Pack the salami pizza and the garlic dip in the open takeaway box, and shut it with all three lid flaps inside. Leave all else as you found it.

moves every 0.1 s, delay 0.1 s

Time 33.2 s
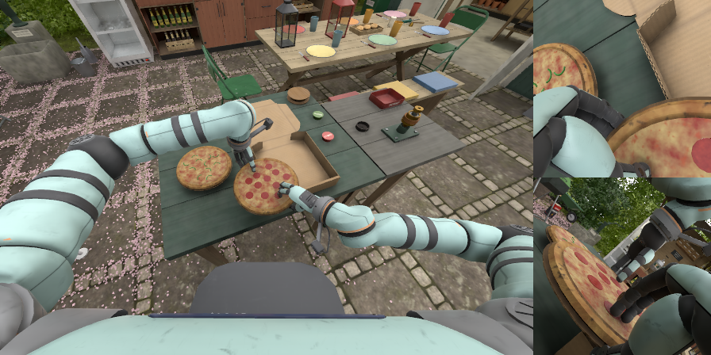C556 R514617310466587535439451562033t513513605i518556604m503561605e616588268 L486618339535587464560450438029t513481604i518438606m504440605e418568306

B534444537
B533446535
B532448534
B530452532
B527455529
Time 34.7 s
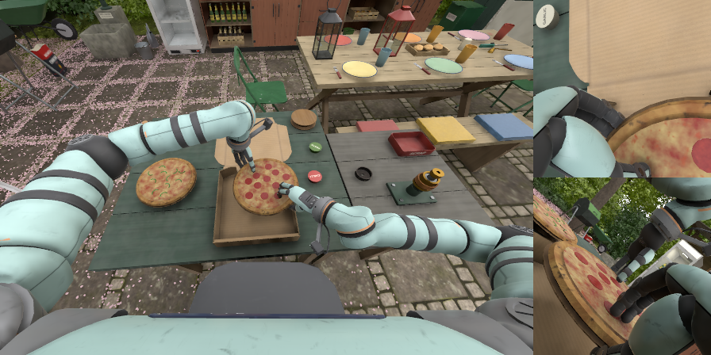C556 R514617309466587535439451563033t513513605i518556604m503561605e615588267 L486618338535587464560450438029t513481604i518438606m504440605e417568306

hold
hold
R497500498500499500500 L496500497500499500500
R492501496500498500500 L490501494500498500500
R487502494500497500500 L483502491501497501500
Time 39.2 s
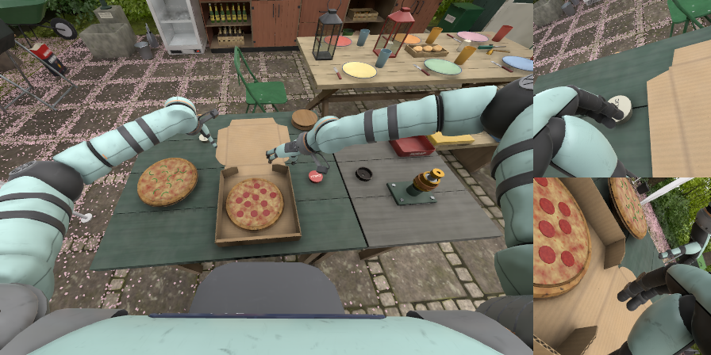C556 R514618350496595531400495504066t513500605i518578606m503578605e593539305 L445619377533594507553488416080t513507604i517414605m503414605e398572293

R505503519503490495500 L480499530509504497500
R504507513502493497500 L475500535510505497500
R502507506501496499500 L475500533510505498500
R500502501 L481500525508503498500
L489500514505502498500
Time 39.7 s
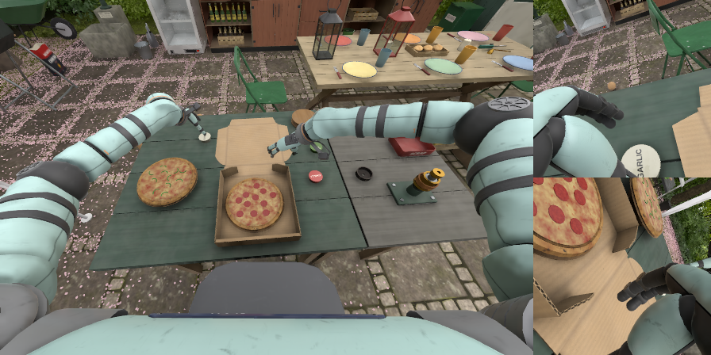C556 R515621357497594534400500492066t513500605i518578606m503578605e592549305 L433619394538590518545499411080t513507604i517414605m503414605e400573295

L496498505
hold
hold
hold
R500499499
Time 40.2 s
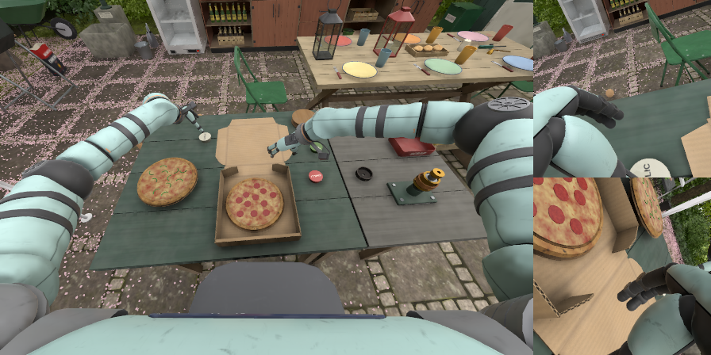C556 R515621357497594534400500492066t513500605i518578606m503578605e592549306 L432619396539590520545500410080t513507604i517414605m503414605e401573295

R500500499t500501500i500498500m500497500 L501501499t500497500i500504500m500502500
R501506499t500503500i500496500m500495500 L501510499t500495500i500506500m500505500
R501514499i500496500m500495500 L501519500t500495500i500506500
R502519499t500503500i500496500m500495500 L501526501t500496500m500505500
R502521499t500503500i500496500m500495500 L501529501500499501500i500503501m500501500
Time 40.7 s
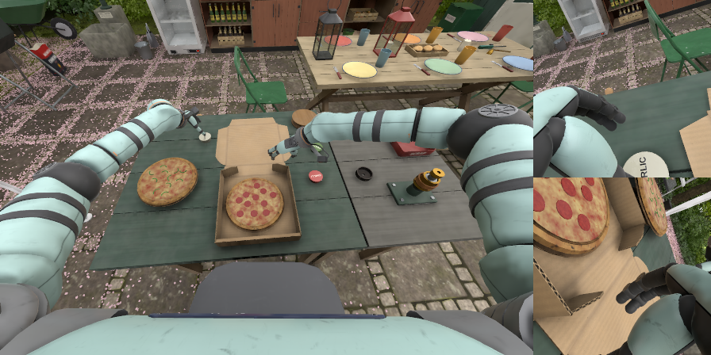C556 R515627357497594534400500492059t513503605i518574606m503573605e591553306 L432628397540590520544500410069t513502605i517421605m503419605e404577296

R503516494501500499500i500496500m500495500 L501525500t500491501i500506501m500503500
R503509487t500503500i500496500m500495500e502500499 L501518499t500498500i500501500m500501500
R504504482i500496500m500495500e505494498 L500512498500500500500t500494501i500503500m500502500
R504501479t500503500i500495500m500495500e506490498 L500507497t500503500i500497500
R505499477t500503500i500495500m500495500e506488498 L501502498
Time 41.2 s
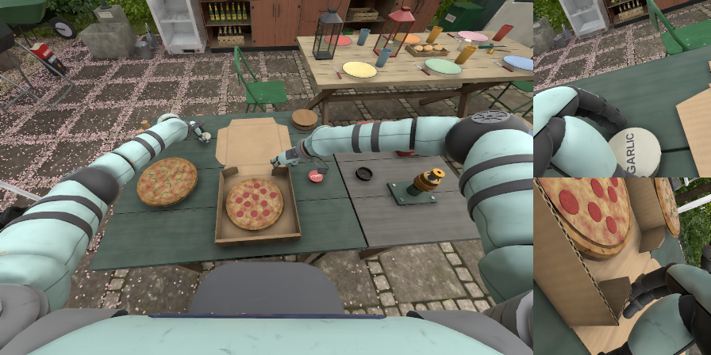C556 R517633351498594535400501492048t513506605i518568605m503566605e593552305 L432638397539590520545500411061t513496605i517424606m503421605e409581296

R505499478i500495500m500495500e504488499 Lt500504499
R505499482t500503500i500501500m500495500e501489500
R504500485t500503500i500502500m500495500e502492499
R504499490t500503500i500502500m500495500e502497499 L500498498
R504499494t500504500m500495500e504500498
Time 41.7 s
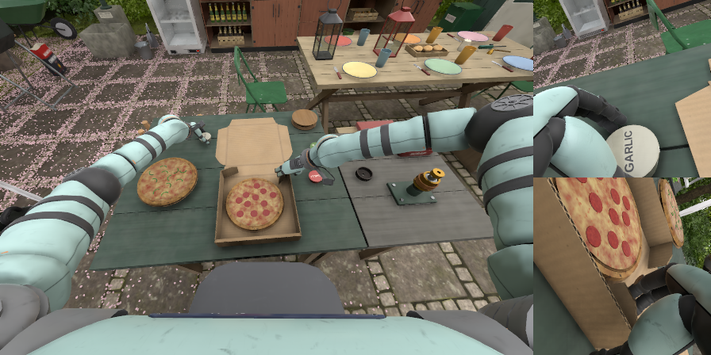C556 R520634343498594534400501492041t513510605i518567606m504559605e594547304 L432638397539590520545500411065t513500604i517422606m503422605e409581297

R504499496t500505500m500495500e502502499
R505500496t500505500m500500499e503502498
R505500497t500506500e504503498
R504499497t500506500m500501500e502503499
Rt500506500e500502500
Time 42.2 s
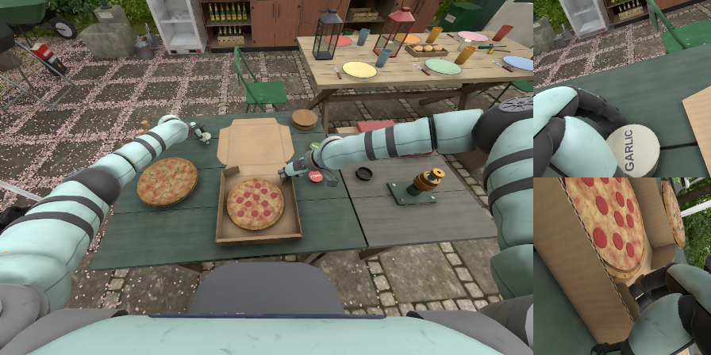C556 R522634342498594534400501492034t513516605i518567606m503558605e596546303 L432638397539590520545500411066t513500604i517422606m504422605e409581297

Rt500506500m500499500
Rt500506500m500500499
Rt500505500
Rt500505500
Rt500505500
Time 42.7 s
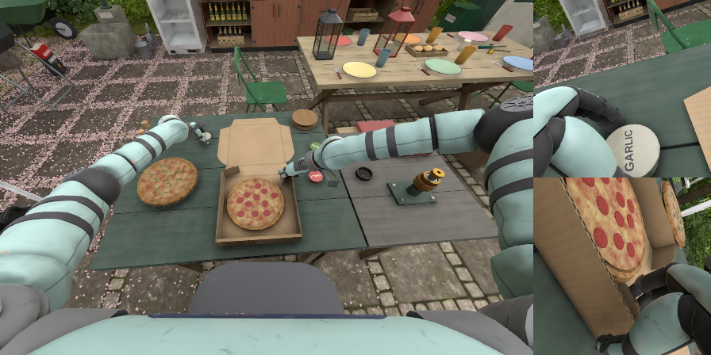C556 R522634342498594534400501492025t513525605i518567606m503559605e596546303 L432638397539590520545500411066t513500604i517422606m504422605e409581296

Rt499506500
R499498497t499506500
Rt500506499m500500501
R500499497t500506499
Rt500502499i500498500m500499500
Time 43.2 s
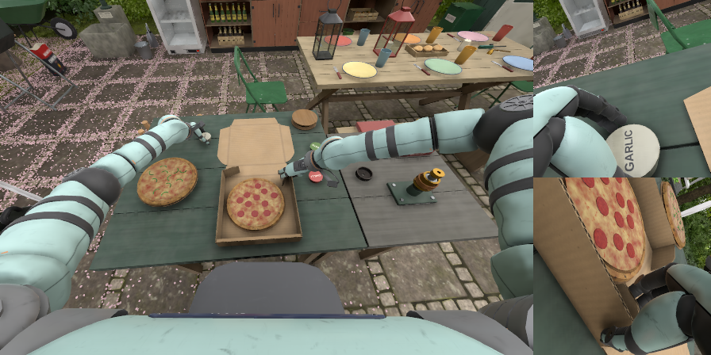C556 R522634342498594534400501492018t513533605i518567606m503559606e596546303 L432638397539590520545500411066t513500604i517422606m504422605e409581296

Rt501507497i500494499m500497498
Rt501510496i500492499m500496498
Rt501511496i500492499
Rt501510496m500497499
Rt501508497m500496500
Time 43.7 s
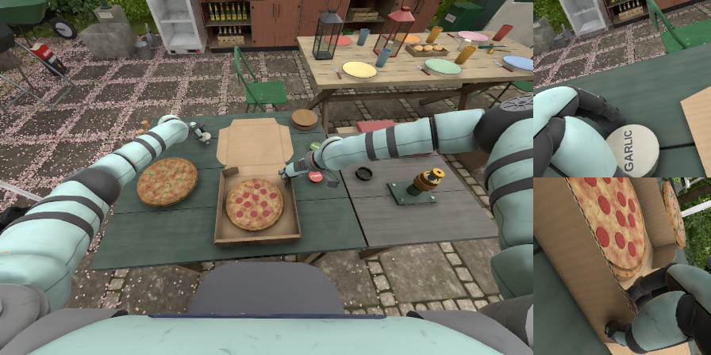C556 R522634341498594534400501492006t513540602i518560605m503557604e596546303 L432638397539590520545500411066t513500604i517422606m503422605e409581296

Ri500497499m500495499
hold
R499498498t500503499i500499500m500498499 Lt500494500i500503499m500505500
Rt500500499i500501501m500501500 Lt500488500i500509499m500511500
Rt500499500i500502501m500502500 Lt500487500i500510500m500512500
Rt500499500i500502500m500502500 Lt500489500i500511500m500511500
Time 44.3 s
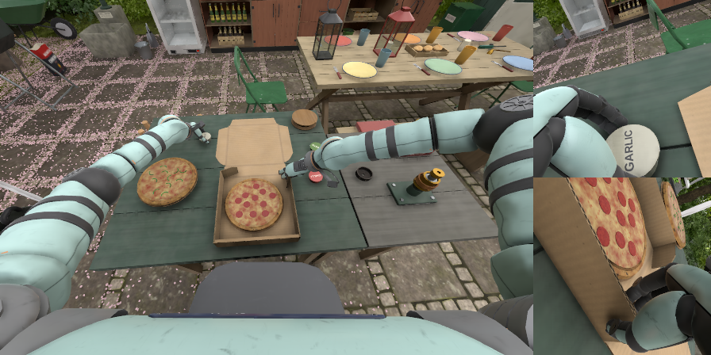C556 R522634342498594534400501492006t513540602i518559605m503557605e596546303 L432638397539590520545500411048t513491604i517430605m504431605e409581296

Rt500498500i500503500m500503500 Lt500497500i500503500m500501500
Rt500497500i500503500m500503500 Lt500493499i500504499m500500499
Rt500484501i500510500m500509500 Lt501489499i500505499m500501499
Rt500475502i500517499m500514500
Rt499471502i500523498m500517500 Lt501489499i500508500m500505500
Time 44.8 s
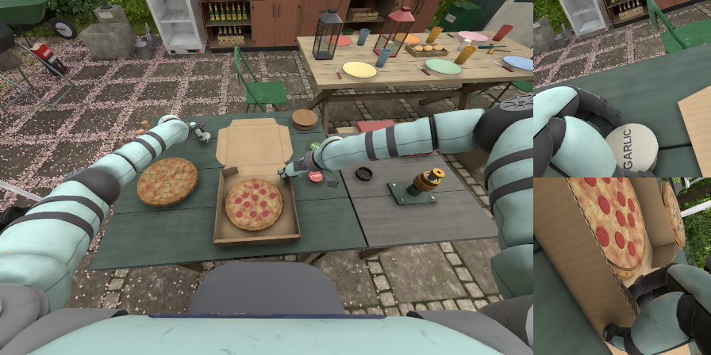C556 R522634342498594534400501492022t513531603i518567605m503564605e596546303 L432638397539590520545500411044t513488604i517431605m504432605e409581296

Rt499474501i500523497m500517500
Ri500509500m500510500
Ri500500501m500503500 Li500508499m500504499
Ri500496502m500498500
Ri500497501
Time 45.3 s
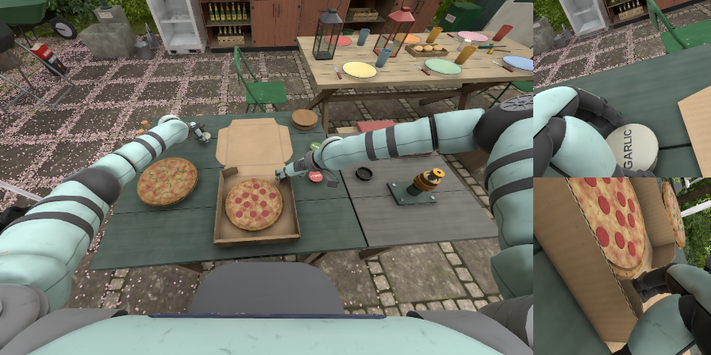C556 R522634342498594534400501492071t512501605i518588604m503581605e596546303 L432638397539590520545500411043t513488604i518432605m504433605e409581297

R499499498i500498501
R498499498i500498501
R498497498
R498493497
R498486497 L500494498
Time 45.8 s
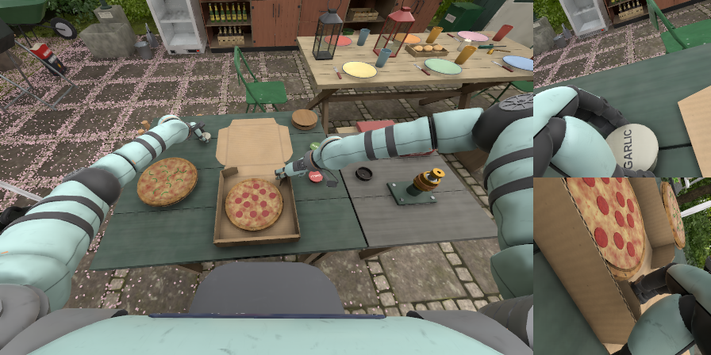C556 R522633341498594534400501492069t512501604i517586605m503579605e596546304 L432638397539590520545500411043t513488604i518433605m504433605e409581296

R497476498i500501500 L501487497
R497472497 L503477496
R498474497 L504469494e487487499
R498481498i500499500 L507466490500504500500t500488498i500507499m500504499
R498490498i500498500 L513467483500509500500
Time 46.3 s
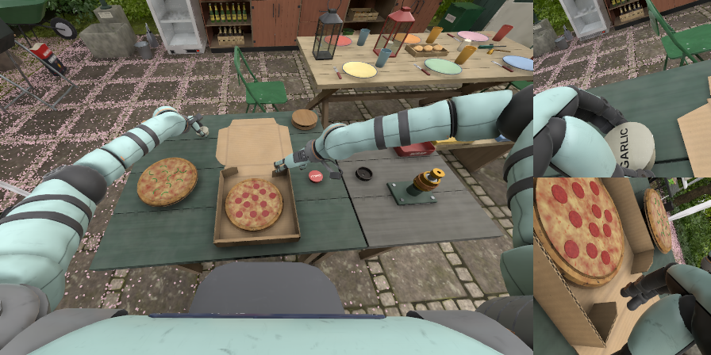C556 R520621341498594534400501492069t512501604i517586605m503579605e597538302 L433628395539590520545501410041t513488604i518434605m503433605e404578296

Ri500497500 L520472476500514499500
Ri501501499 L527480468499518499500
Ri501501499 L532488462499518500500
Ri500502498 L534495460500515500500
Ri500502498 L534499459500514499500
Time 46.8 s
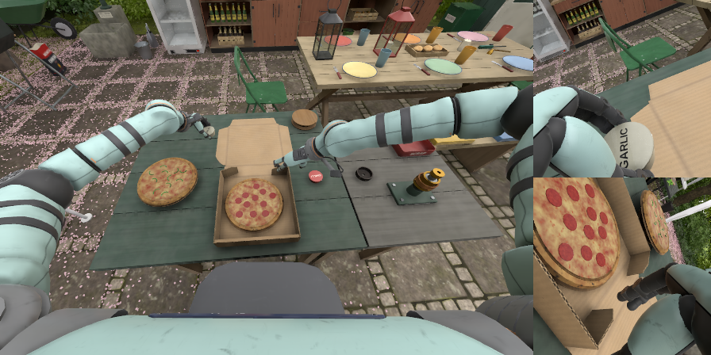C556 R520620341498594534400501492066t512501604i518579607m503579605e598537302 L447617379542590509519501402041t513487604i518434605m503433605e394573290

Ri500503498 L534500459499513499500
Ri500503498 L534501459499513500500
Ri500503498 L535501459499513500500
Ri500503498 L535500459500513499500
Rt500499500i500503498 L535500459500513499500
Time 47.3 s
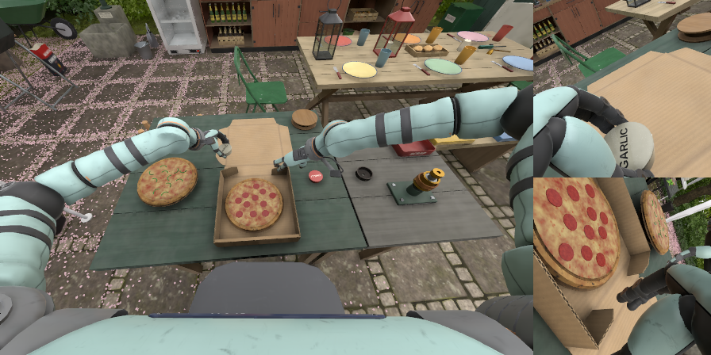C556 R520620341498594534400501492065t512501604i517578607m503579605e598537302 L466618357543590498495500400041t513487604i518434605m503433605e390576285

Ri501504498 L534501458499512500500t502489499e503504501
Ri501504498 L534501458499512500500
Ri500504498 L535500459500513499500
Ri500504498 L535500460500513499500
R500498499i500503498 L534500460499512500500
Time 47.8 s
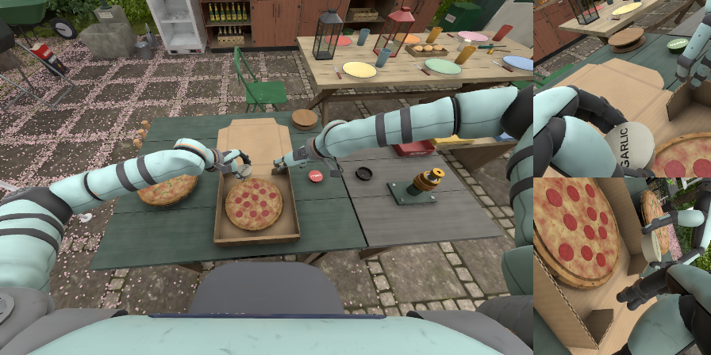C556 R520620341498594534400501492066t512500604i517578607m503579605e597537302 L486619332542590487469501405041t514487604i518434605m503434605e393581285

Ri500503498 L534500459499512500500
R498498499500500501500i500503498 L534500459500513500500
R494498499i500504498e495501503 L534500460500513500500
R483497502500499501500i500504498e486501508 L533500460499512500500
R467496505500499502500i501504498e473502514 L532500460499511499500
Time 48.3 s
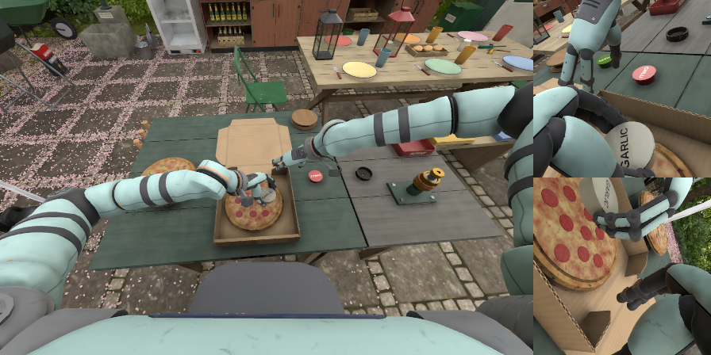C556 R516620342497594534400500491066t512500604i517578607m503579605e594537304 L505620310537590477448500415041t514487604i518434605m503434605e403588289

R456495508500499503500i501504498 L527500466500510499500
R450494509500499503500i500504498 L519499476500508500500t500489499i499507500
R447494509500499504500i500503498 L512499485500505500500
R447493509501499504500i500503498 L505499493
R447493509501499504500i500503498e459515509
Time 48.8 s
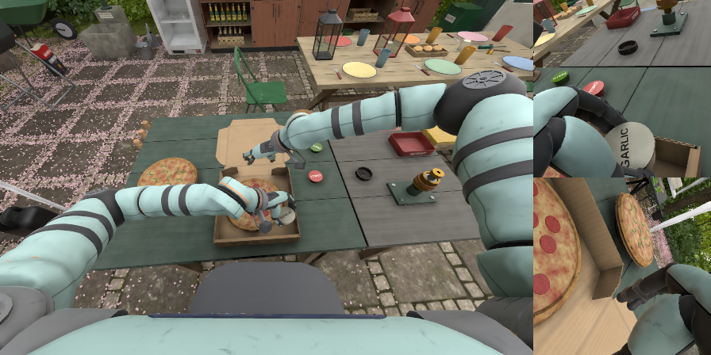C556 R489618347490594533401494489066t512500604i517578607m503579605e575542311 L515621298534590473438500422041t514487605i517433606m503434605e411592290

R447494510500499504500i500504498e459519506
R450497509500499504500i500504498e460523503
R456502508501499503500i500504498
R468507506501499503500i501504498
R484512502i501504498
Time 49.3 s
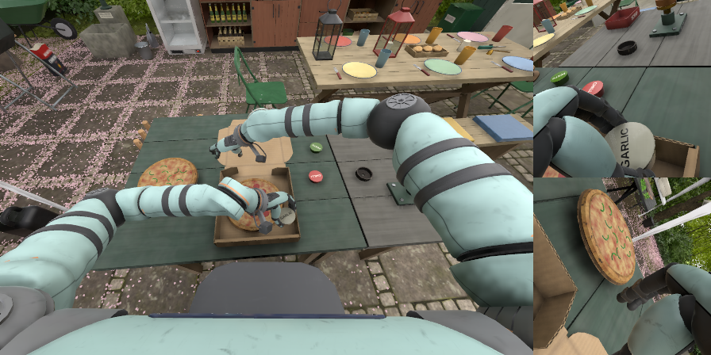C556 R465618352485593532401489487066t512500604i517578607m503579605e557551313 L515621298534590473438500421041t513487605i517433606m503434605e411592290

R495510500i500503498 Lt499489498m501504500
R500504500i500503498
Ri500503498
Ri500504498
Ri500504498
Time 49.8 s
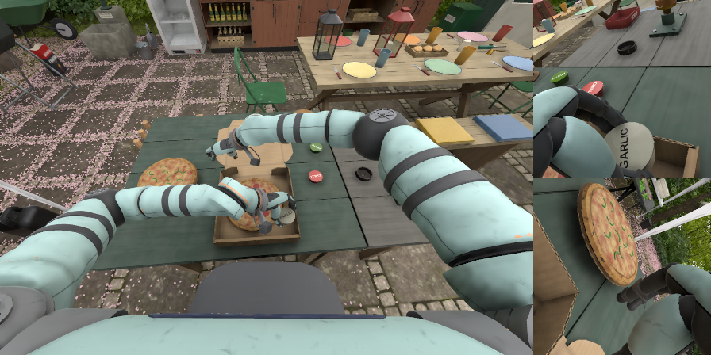C556 R462622353484593533402487487066t512500604i517578607m503579605e552557312 L515621298534590473438500421041t512487604i517433606m504433605e411592290

Ri500504498
Ri500504498
R501498499i501503498
Ri501503498
Ri500503498
Ri500504498
Ri500504498 Lt502489499
Ri500504498 L501499498
Ri500504498 L501504497
Ri500504498 L500510495500501500500
Ri500503498 L500518495
